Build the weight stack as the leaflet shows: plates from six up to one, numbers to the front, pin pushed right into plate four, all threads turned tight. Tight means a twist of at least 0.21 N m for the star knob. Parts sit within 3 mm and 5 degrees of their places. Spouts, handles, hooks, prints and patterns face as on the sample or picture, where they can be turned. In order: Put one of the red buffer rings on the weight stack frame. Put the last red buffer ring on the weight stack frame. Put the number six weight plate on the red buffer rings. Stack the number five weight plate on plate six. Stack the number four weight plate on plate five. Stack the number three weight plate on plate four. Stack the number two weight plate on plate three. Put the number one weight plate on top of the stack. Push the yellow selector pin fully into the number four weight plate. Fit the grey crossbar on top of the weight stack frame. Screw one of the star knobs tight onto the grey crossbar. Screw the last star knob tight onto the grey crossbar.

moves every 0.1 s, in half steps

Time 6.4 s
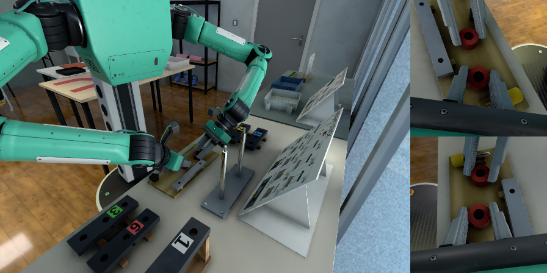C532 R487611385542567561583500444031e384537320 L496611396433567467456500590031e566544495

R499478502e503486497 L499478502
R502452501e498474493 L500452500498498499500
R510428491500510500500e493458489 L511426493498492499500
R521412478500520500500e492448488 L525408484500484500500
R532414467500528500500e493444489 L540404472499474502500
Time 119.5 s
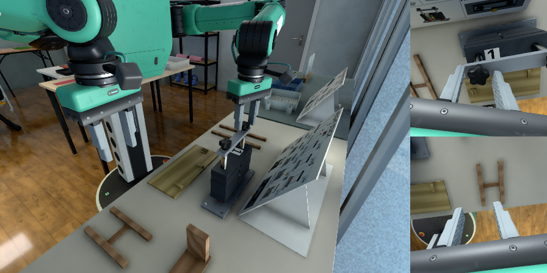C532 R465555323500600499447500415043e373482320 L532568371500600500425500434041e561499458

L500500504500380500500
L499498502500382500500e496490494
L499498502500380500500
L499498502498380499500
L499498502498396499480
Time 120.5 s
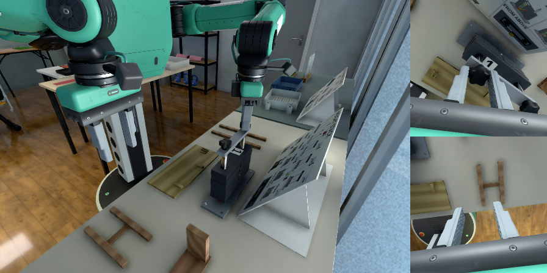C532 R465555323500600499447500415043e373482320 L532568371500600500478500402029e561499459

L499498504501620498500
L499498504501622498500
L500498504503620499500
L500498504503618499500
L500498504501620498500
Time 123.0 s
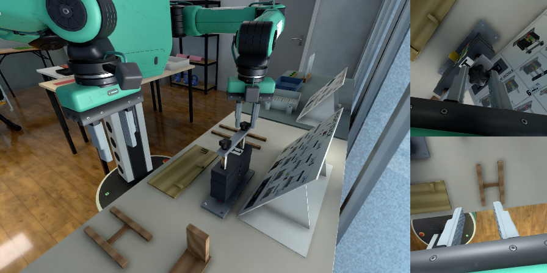C532 R465555323500600499447500415043e373482320 L532568371500600500600500505039e562504459

L499498502500382500500
L501496503500380500500
L500500504500382500500
L499498502498380499500
L499498502498382499500
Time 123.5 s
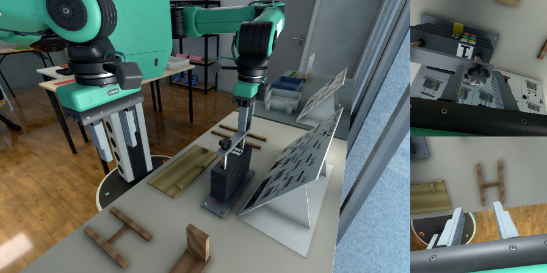C532 R465555323500600499447500415043e373483320 L532568371500600500539499592040e562503459

L499498502500382500500
L499498504499380502500
L500498504498380499500e500492500
L501498503498382499500
L499498502500380500500
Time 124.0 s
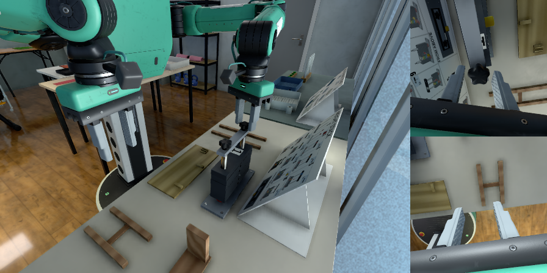C532 R465555323500600499447500415043e373482320 L532568371500600500434500575040e562501459

L499500504500380500500
L499498502498382499500
L501498503498382499500e498490499
L501498503500380500500
L499496502500380500500
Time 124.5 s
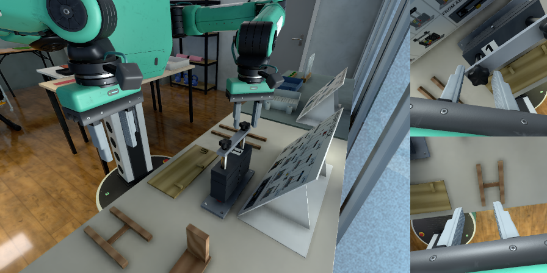C532 R465555323500600499447500415043e373483320 L532568371500600501404500474040e561500458

L499498504500380500500
L499498504498380499500
L501498503498378499500
L501498503500382500500
L499498502500382500500
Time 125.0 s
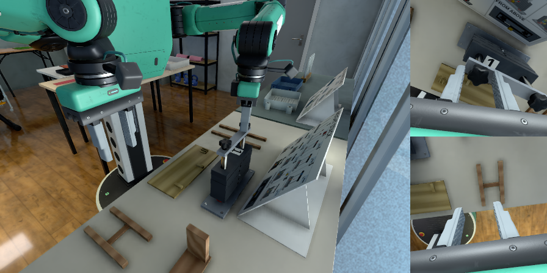C532 R465555323500600499447500415043e373483320 L532568371500600500472500404040e561498458

L499498502500380500500
L499498502500396500480e497488497
L500498504500480500500
L499498504500570500500
L499500502500610500500
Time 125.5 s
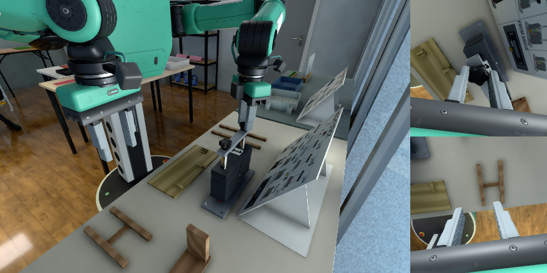C532 R465555323500600499447500415043e373482320 L532568371500600501522501403028e561497458

L499500502500620500500
L499500502500622500500
L499500502500620500500
L499500502500620500500
L499500502500618500500
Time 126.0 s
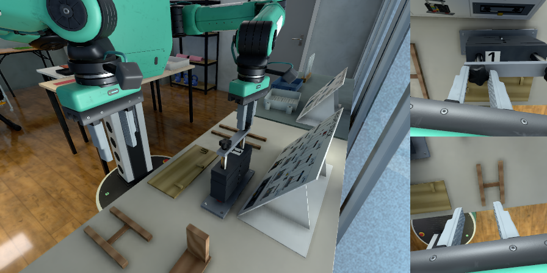C532 R465555323500600499447500415043e373482320 L532568371500600500422500438028e561500458

L499500502500620500500e499504497
L499500502500620500500
L499500502500620500500
L499500502500620500500
L499500502500620500500
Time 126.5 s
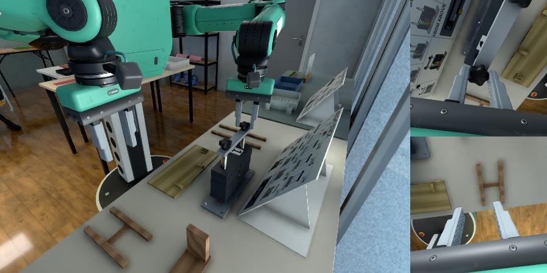C532 R465555323500600499447500415043e373482320 L532568371500600500410500544028e562501459

L499500502500618500500
L499500502500620500500
L499498502500466500500
hold
hold
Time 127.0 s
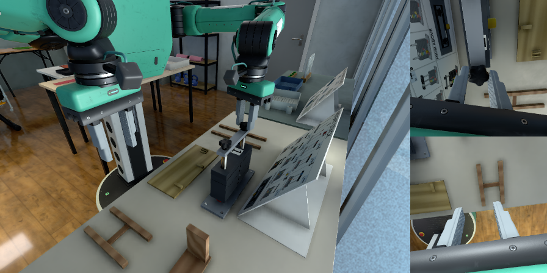C532 R465555323500600499447500415043e373482320 L532568371500600500430500572028e562503459

hold
hold
L501498503500512500500
L501498503500524500500
L501498503500522500500
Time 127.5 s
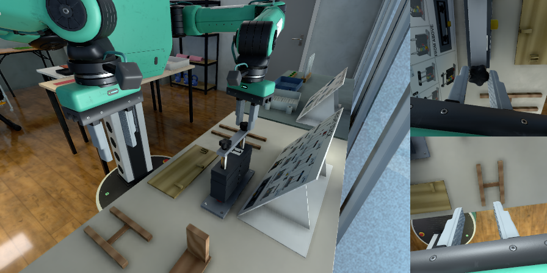C532 R465555323500600499447500415043e373482320 L532568371500600500432500573028e562503459

hold
hold
L501498503498504499515
L501496503
hold
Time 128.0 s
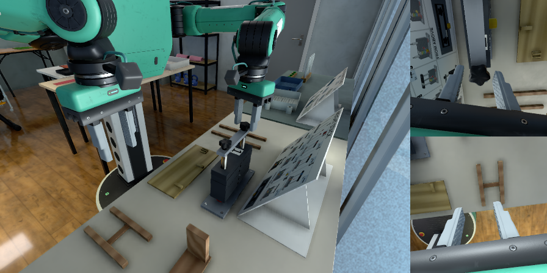C532 R465555323500600499447500415043e373482320 L532568371500600500435500576043e562503459

hold
hold
L499494504
L499478504
L500456506
L501438526
